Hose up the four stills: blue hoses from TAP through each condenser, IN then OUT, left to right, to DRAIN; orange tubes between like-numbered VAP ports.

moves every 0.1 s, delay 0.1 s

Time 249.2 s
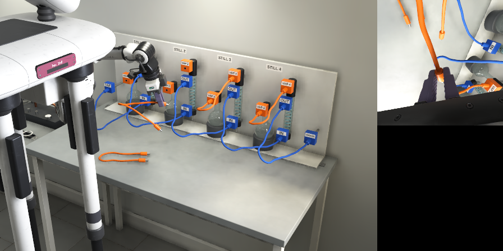C526 R477682679525594521501478597014e378644696

R505479516505482499500
R505480517505482499500
R505481518506483499500
R505482519506483499500e513475496
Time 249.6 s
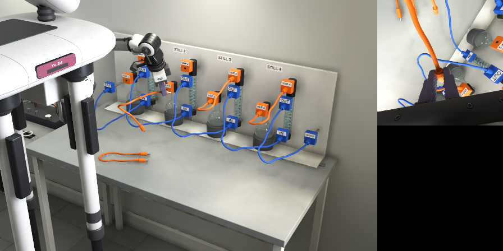C526 R479673686518592534475471592014e384634695

R506482519506482499500
R506482520507482499500
R506483521507483499500
R506484521507483499500
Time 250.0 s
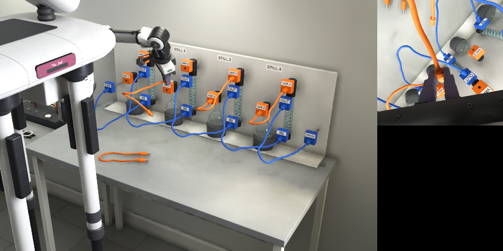C526 R481665695509588546451463579014e390624694

R507484521508483499500
R507484522508483500500
R508486523508484501500e523482494
R511492527508485501500e525487495
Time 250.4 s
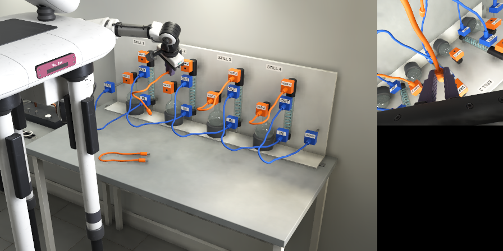C526 R484658704496583556433456560014e398617692

R514500531506487501500e526496499
R515512531504492500500e521505503
R515520527e515511506
R513521521e511513506
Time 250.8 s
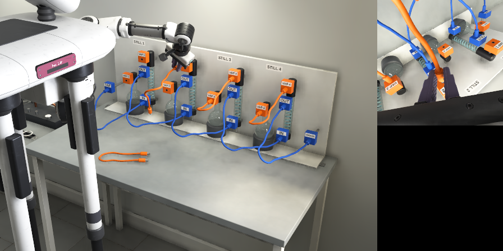C526 R490660717485578561425451544014e409615692

R510517516e509510504
R506510509
hold
R500500500
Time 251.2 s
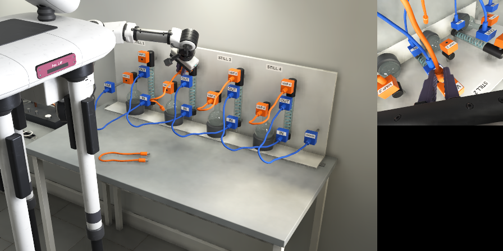C526 R494666723486578561425451545014e412619694

hold
hold
hold
R500500505499500501500
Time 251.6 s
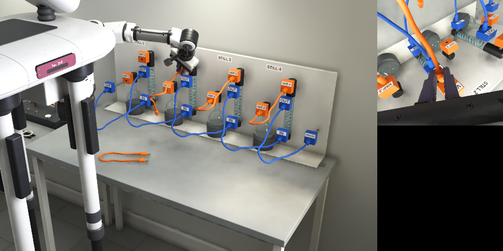C526 R494666723486578561425451545014e412619694

R499500510
R500500510
R501500509
R502500506
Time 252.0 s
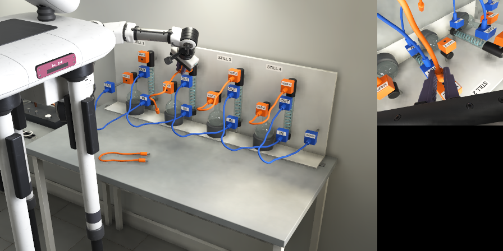C526 R494666727485578560425451545014e412620694

R502500504
R502500504
R503500505
R504500506
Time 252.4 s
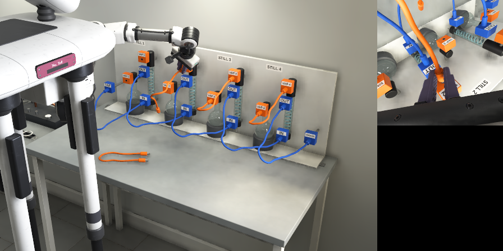C526 R495666729485578560425451545014e413620694

R504500507
hold
hold
hold
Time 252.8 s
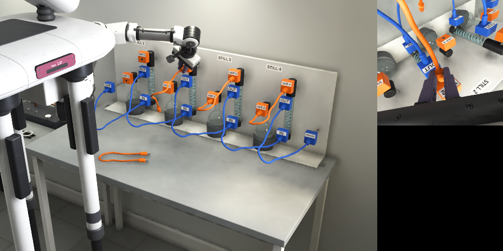C526 R495666730484579560426451545014e414621694

R503500506
R505500508502500500500
R507501511504500502500
R508501514504501503500
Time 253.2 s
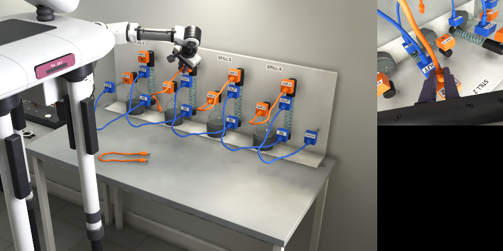C526 R495666730483578560426450545014e415621694

R508501514501502496500
R507501511497502489500e486503503
R506501511499502493500
R506501511504501500500
